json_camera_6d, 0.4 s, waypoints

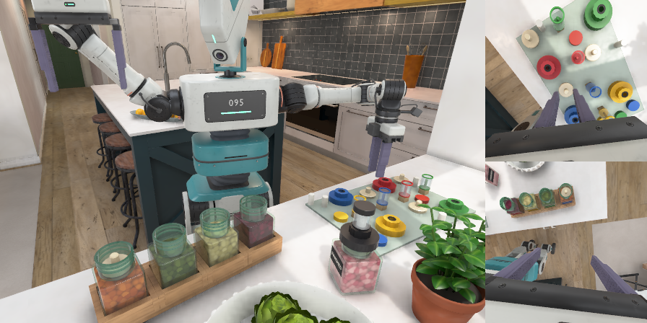R -333 -168 631, 0 92 39, -97 10 -24, 128. L 435 29 947, 0 92 39, 12 38 -92, 36. Base. Camera 500, 0 -92 -39
{"right": {"position": [-0.333, -0.168, 0.631], "rotation": [0.257, 0.377, -0.890, -0.966, 0.103, -0.236], "gripper": 0.128}, "left": {"position": [0.435, 0.029, 0.947], "rotation": [0.993, -0.042, 0.111, 0.118, 0.384, -0.916], "gripper": 0.036}, "base": [0.000, 0.000, 0.000]}

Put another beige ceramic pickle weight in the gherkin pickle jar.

{"right": {"position": [-0.333, -0.168, 0.631], "rotation": [0.257, 0.377, -0.890, -0.966, 0.103, -0.236], "gripper": 0.128}, "left": {"position": [0.424, 0.091, 0.973], "rotation": [0.993, -0.046, 0.112, 0.120, 0.388, -0.914], "gripper": 0.036}, "base": [0.000, 0.000, 0.000]}
